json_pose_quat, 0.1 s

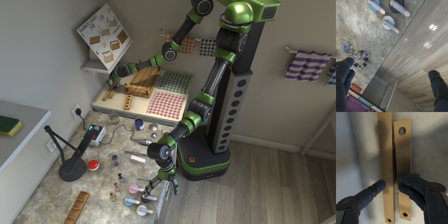R 731 -331 36, 33 -17 -93, -85 37 -37, 21, tips 0 -20 145, 12 19 147, -12 19 147. L 532 686 200, 33 34 -88, -94 6 -33, 126, tips 0 75 145, 12 -74 147, -12 -74 147. Base. Camera 603 1122 1219, -15 -67 -73, -98 22 0
{"right": {"position": [0.731, -0.331, 0.036], "rotation": [0.095, -0.538, 0.822, -0.163], "gripper": 0.021, "thumb": [0.000, -0.020, 0.145], "index": [0.012, 0.019, 0.147], "middle": [-0.012, 0.019, 0.147]}, "left": {"position": [0.532, 0.686, 0.200], "rotation": [0.247, -0.685, 0.686, 0.004], "gripper": 0.126, "thumb": [0.000, 0.075, 0.145], "index": [0.012, -0.074, 0.147], "middle": [-0.012, -0.074, 0.147]}, "base": [0.000, 0.000, 0.000]}

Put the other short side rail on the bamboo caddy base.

{"right": {"position": [0.731, -0.331, 0.035], "thumb": [0.000, -0.019, 0.145], "index": [0.012, 0.018, 0.147], "middle": [-0.012, 0.018, 0.147]}}
